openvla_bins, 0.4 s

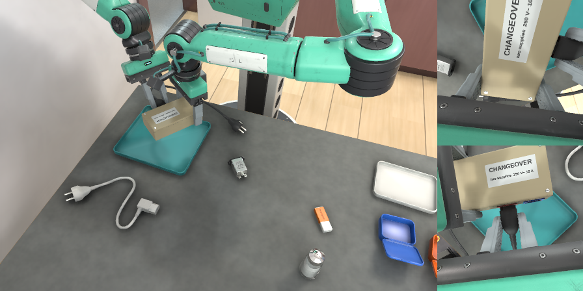R -157 -116 892, 25 86 43, -84 42 -34, 24. L -75 -90 886, -1 65 76, -54 -64 54, 72. Camera 745, 0 -64 -77

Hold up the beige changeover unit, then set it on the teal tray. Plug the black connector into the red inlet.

130 130 127 128 128 128 1 128 128 129 129 128 129 143
